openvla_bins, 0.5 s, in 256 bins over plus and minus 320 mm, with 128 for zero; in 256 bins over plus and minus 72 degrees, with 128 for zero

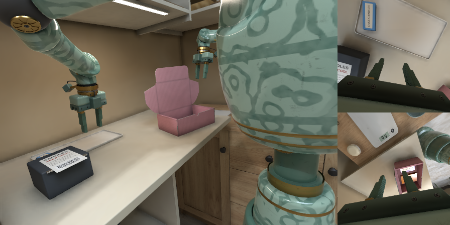R 178 -200 974, -8 99 9, 57 12 -81, 46. L -279 49 641, -3 94 34, 51 -27 82, 52. Base. Camera 1145, -10 -96 -25

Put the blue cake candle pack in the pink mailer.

128 128 128 128 128 128 107 84 140 120 127 118 126 120 128 128 128
